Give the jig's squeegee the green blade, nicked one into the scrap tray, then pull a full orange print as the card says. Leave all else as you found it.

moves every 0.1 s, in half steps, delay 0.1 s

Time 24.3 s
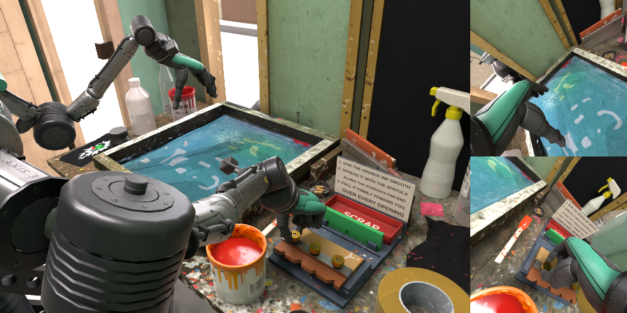C531 R525631387500600499567501575007t516532624i515563625m507545563r490542556l478542551e480548297 L470592481499600500420499441096t515512623i521394624m504394625r487393622l472396602e383594455

R502498499502440501500
R502498501502440501500
R499498502502436501500
R499498502502424499500
R499498502502412499500
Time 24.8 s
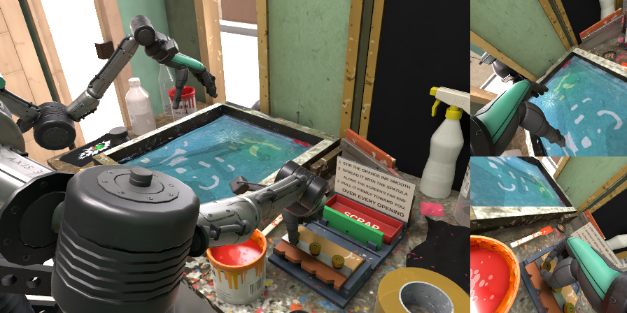C531 R526631386500600499518501598007t516532624i516563625m507545563r490543556l478542551e481548300 L470592481499600500420500441096t515512623i521394624m504394625r487393622l472396602e383594455

R499496502502400499500
R499496502502392501500
R498498501502386501500
R498498501501386498500
R498496501501414498500
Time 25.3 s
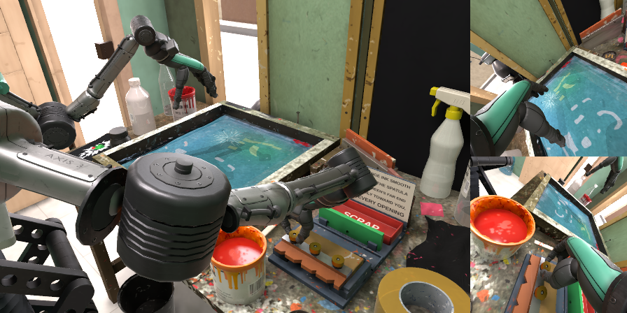C531 R526631386500600501435499576007t516532624i516563625m507545563r490543556l478542551e486556319 L470592481499600500420500441096t515512623i521394624m504394625r487393622l472396602e383594455

R500496500498458499500
hold
R500496500498498499500
hold
Rt500514496
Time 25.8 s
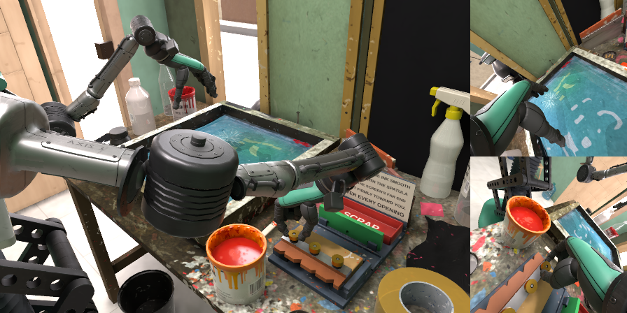C531 R525631387500600501411500545007t516531624i516563625m507545563r490543556l478542551e487557332 L470592481499600500420500441096t515512623i521394624m504394625r487393622l472396602e383594455

R498496499498498499500t500507498i501493498
R498496499500496500500t500499500i500501500
R500498500500524500500
R500498500498570499500t500499500i500502500e495492419
R501500498498602499500t500499500i500502500
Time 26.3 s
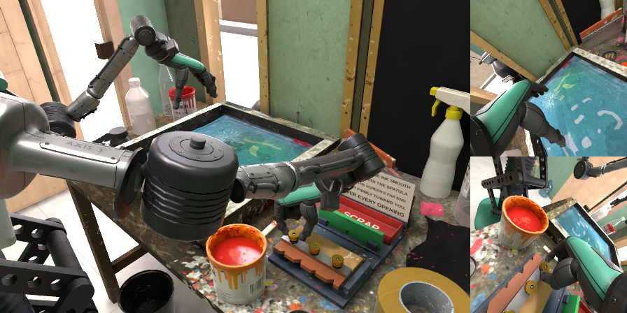C531 R526630387500600500417500555010t516529624i516564625m507545563r490543556l478542551e487557330 L470592481499600500420499441096t515512623i521394624m504394625r487393622l472396602e383594455

R499500496499614502500t500497500i500503500
R499500498501610502500t500497500i500503500e474474398
R498500499500602500500i500503500
R498502499498592499500t500498500m500499504r500499502l500499501
R500500500500580500500i499501500m500498507r500498506l501498505
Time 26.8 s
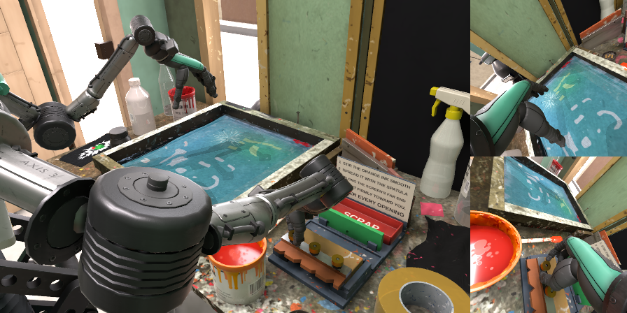C531 R526631386500600499496501600015t516526624i516569625m507545563r490543556l478542551e482552304 L470592481500600500420500441096t515512623i521394624m504394625r487393622l472396602e383594455

R500500500500568500500t499498500m500498507r500499504l501497505
R500500500500564500500m500500506r501497504l500499504
R500500500500564500500m499501505r500498504l500500503
R500500500500564500500m500500502
R500500500500566500500m500500502r500500502
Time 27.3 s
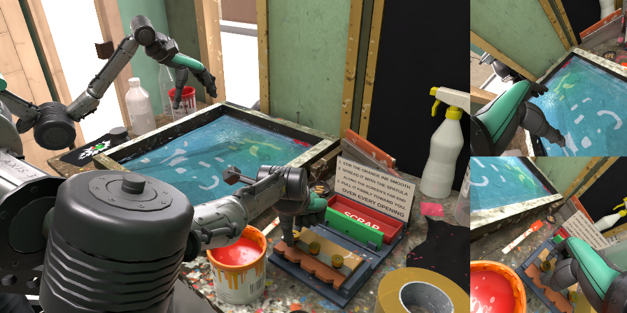C531 R526631387499600500554501584017t515524624i515569625m506543573r490540563l478540557e479548297 L470592481499600500420499441096t515512623i521394624m504394625r487393622l472396602e383594455

R502498501501570498500r500500502l501500501
R502498501499584498500
R502500501498602499500
R502500501498614499500r500501501l500499501
R500500500498616499500
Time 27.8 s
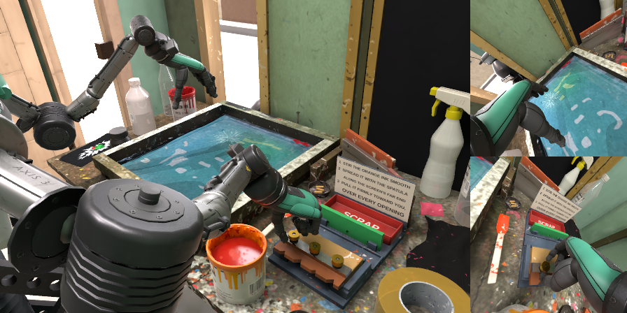C531 R526630387500600501597500524017t515524624i515569625m507543574r490540565l479540559e480553301 L470592481499600500420500441096t515512623i521394624m504394625r487393622l472396602e383594455

R500500500498616501500e521538590
R498500501498616501500
R497498503498616501500
R496502501497610503500
R496502501497574503500e500516565
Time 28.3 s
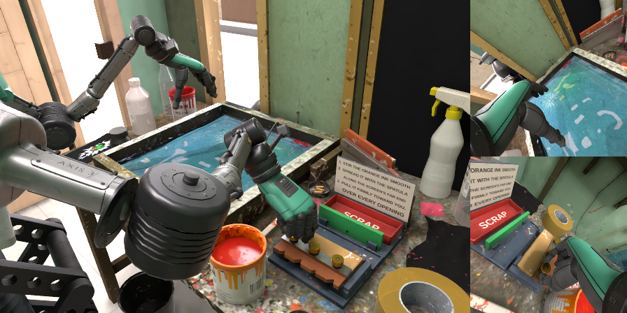C531 R526630387501600501570500429017t515524624i515569625m507543574r490540566l478539559e484563323 L470592481499600500420500441096t515512623i521394624m504394625r487393622l472396602e383594455

R498500501498530501500
hold
R499500498
Rt500501500i500498500
Rt500504500i500496500
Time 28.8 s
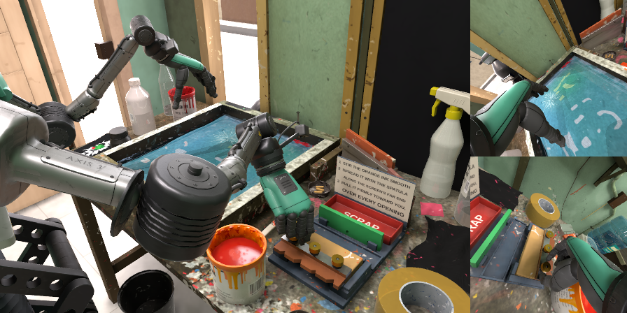C531 R526630387500600500552500415017t515524624i515569625m507543574r490540566l478539559e484565331 L470592481499600500420500441096t515512623i521394624m504394625r487393622l472396602e383594455

Ri500495500
Ri500495500
Rt500503500i500496500
hold
Rt500501500i500497499
Rt500507498i501491497m500500498r500500498l501500499
Rt501514496i502485495m500500497r500500497l501500497
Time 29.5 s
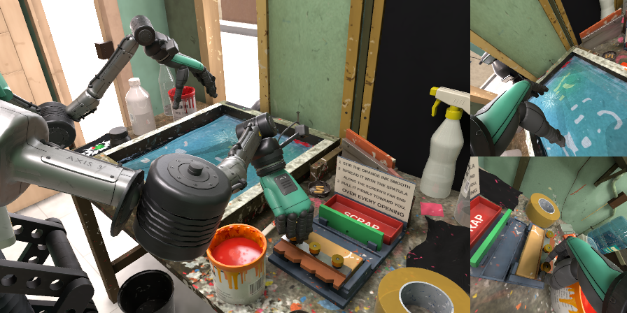C531 R526630387500600500552500415010t515528624i515563625m507543574r490540566l479539559e484565331 L470592481499600500420499441096t515512623i521394624m504394625r487393622l472396602e383594455

Rt501516495i502484494m500500497r500500497
R500500500500496500500i503484495m500500497r500500497l501500497
R500498500500460500500m500500497r500500497
R501498498500416500500t500513497i502487496m500500497r500500497l501501498
R499498498502392499500t500507499i501492498m500500497r500500497l500500498
R499500498502386499500t500509497i501491497m500500497l500500498e493460404
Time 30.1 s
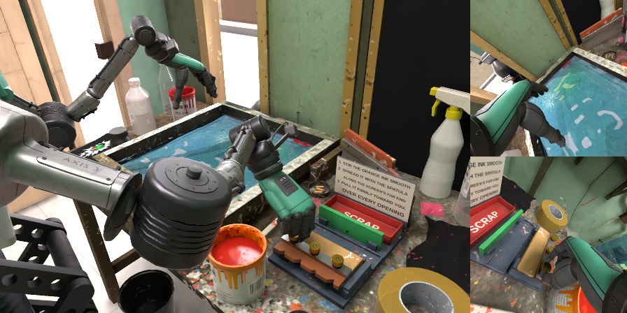C531 R526631387500600500574500433008t515530624i516561625m507543569r490540561l479539555e484563324 L470592481499600500420499441096t515512623i521394624m504394625r487393622l472396602e383594455

R499500498502386501500t501512497i502489497m500500497r500501497l500500498
R501500498500386500500t500514496i502487496m500500497l500501498
R501500498502386499500t500515496i502486495
R501500498502386499500t499516495i502485494m500501498r499501499l500501499
R501500496502402501500i502485495l500501499e488464463
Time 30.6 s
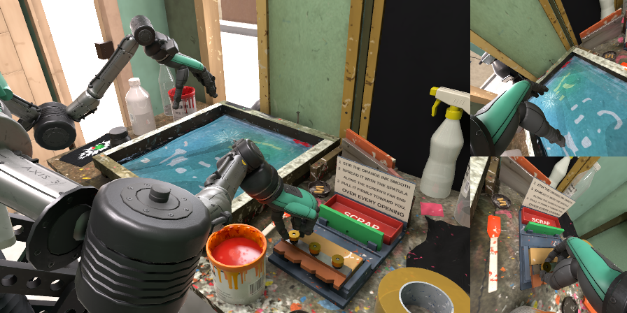C531 R526631387500600499596500529008t517529624i516561625m507544564r490541557l479540552e481554302 L470592481500600500420499441096t515512623i521394624m504394625r487393622l472396602e383594455

R501500496502420501500m500501499r500501499
R501500498502430501500
R501500498502434501500
R502498499502436501500t499514496r499501499l500501500
R502498499502438501500
